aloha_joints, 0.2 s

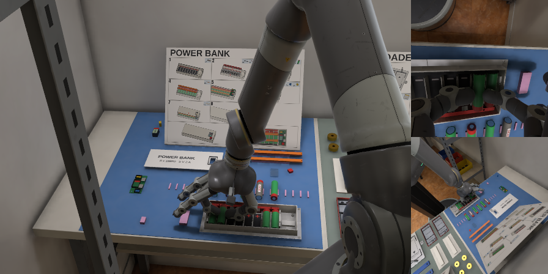R joints 28 42 15 121 4 14 -72, 536 -70 23, 16 16 -97, 70 68 22, 11, tips 0 -19 158, 30 108 169, 0 15 160, -30 108 169. Torso joints 819. Base. Camera -150 449 860, 67 -47 -57, -60 -79 -5
[0.486, 0.726, 0.257, 2.106, 0.070, 0.250, -1.261, 0.07, 0.000, -0.019, 0.158, 0.030, 0.108, 0.169, 0.000, 0.015, 0.160, -0.030, 0.108, 0.169, 0.819, 0.000, 0.000, 0.000]

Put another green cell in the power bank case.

[0.486, 0.706, 0.259, 2.120, 0.071, 0.243, -1.256, 0.07, 0.000, -0.020, 0.158, 0.030, 0.109, 0.169, 0.000, 0.016, 0.160, -0.030, 0.108, 0.169, 0.819, 0.000, 0.000, 0.000]
